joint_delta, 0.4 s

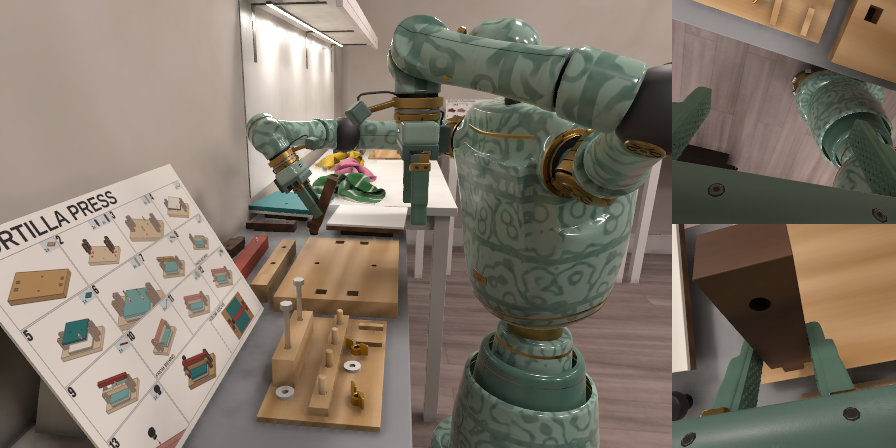R joints 103 26 -84 72 -113 139 19, 508 -132 112, -52 19 -83, 34 94 -1, 35. L joints 142 59 -104 112 -109 127 -7, 439 285 224, -1 0 -100, -26 -96 0, 110. Torso joints 226. Base. Camera 692 919 397, -20 -94 -29, -98 21 -1

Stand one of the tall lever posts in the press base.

R465475503463539518488465 L500501500500500500500500
